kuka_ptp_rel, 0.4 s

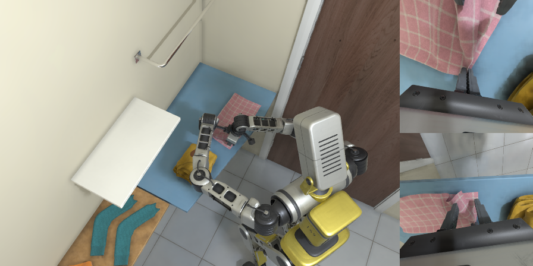R joints 65 0 -61 79 48 -104 34, 488 44 42, 18 3 -98, -49 87 -7, 38. L joints 78 23 -82 67 79 -75 -107, 588 104 16, 18 -17 -97, -47 85 -24, 3. Torso joints 326. Base. Camera -145 624 1554, 43 -27 -86, -53 -85 0

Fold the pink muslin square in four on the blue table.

R: PTP_REL {A1 0.33, A2 -1.61, A3 -0.17, A4 -0.43, A5 -0.18, A6 -0.56, A7 1.05}
L: GRIP(5.8)
